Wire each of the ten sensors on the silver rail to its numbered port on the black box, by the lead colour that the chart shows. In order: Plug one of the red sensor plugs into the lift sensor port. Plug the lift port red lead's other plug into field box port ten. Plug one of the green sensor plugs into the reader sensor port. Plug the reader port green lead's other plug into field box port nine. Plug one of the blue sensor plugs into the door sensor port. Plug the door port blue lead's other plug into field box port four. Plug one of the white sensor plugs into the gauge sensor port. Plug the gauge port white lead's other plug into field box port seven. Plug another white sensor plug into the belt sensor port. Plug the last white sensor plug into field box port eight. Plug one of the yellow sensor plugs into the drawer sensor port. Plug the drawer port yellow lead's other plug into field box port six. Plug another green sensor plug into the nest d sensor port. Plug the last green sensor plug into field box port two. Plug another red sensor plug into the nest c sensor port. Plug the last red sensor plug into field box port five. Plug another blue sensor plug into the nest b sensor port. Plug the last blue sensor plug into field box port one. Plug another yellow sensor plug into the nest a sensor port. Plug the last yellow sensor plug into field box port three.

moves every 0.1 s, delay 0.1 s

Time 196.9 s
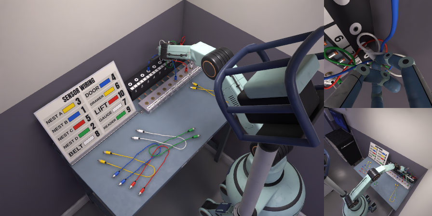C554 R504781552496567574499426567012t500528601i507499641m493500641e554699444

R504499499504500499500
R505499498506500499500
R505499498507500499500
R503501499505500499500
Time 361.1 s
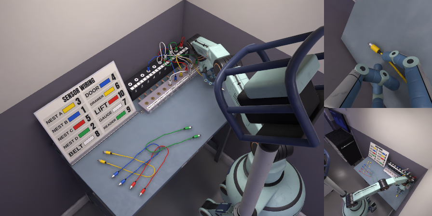C554 R576805518550577461439564547026t500528603i515508646m485509647e571727466

R502503498500498500500
R504506495500495499500
R505507493500494499500
R505507493500495500500
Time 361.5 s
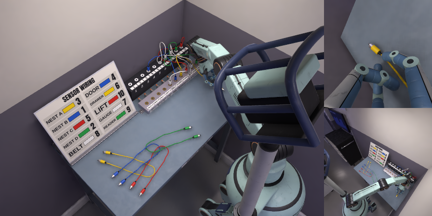C554 R577807517553576463438564544026t500528603i515508646m485509647e571725466

R506508495500497500500
R506509496
R505508497
R503507498
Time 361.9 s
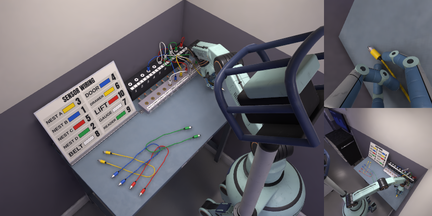C554 R579811515554576465436565542026t500528603i515508646m485509647e571722465

R501507499
R500507500
Ri501504502m499504502
Ri502508503m499509503
